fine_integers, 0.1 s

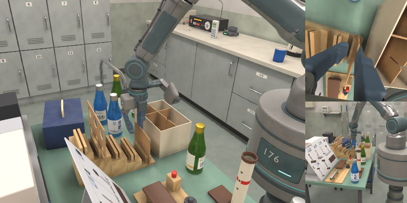R 415 -409 104, -1 0 -100, -99 16 1, 20. Base. Camera 840 244 628, -53 -71 -46, -81 58 3
41529,-40904,10391,20252,-23890,-167,2000,0,0,0

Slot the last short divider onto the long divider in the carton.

41504,-40888,10462,20252,-23892,-154,0,9,-5,0
